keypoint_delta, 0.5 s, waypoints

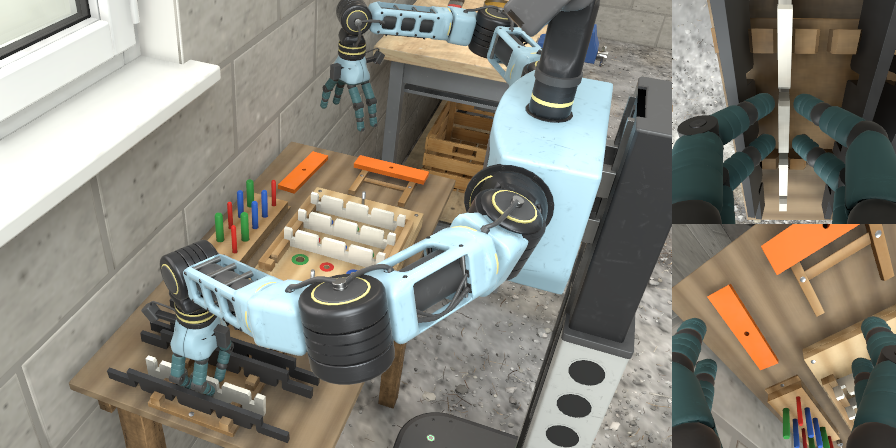R 59 696 1382, 0 100 0, 63 0 -78, 112, tips 19 -66 131, 19 66 131, -19 66 131, -19 -66 131. L -170 825 709, 0 100 0, 36 0 93, 13, tips 18 15 131, 19 -15 131, -19 -15 131, -19 15 131. Base. Camera 836, 3 59 81, 100 -4 0

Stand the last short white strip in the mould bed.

R500500500501500502499501500t500500500i500500500m500500500r500500500 L500499500496501491503501510t500496499i500505499m500505500r500494500
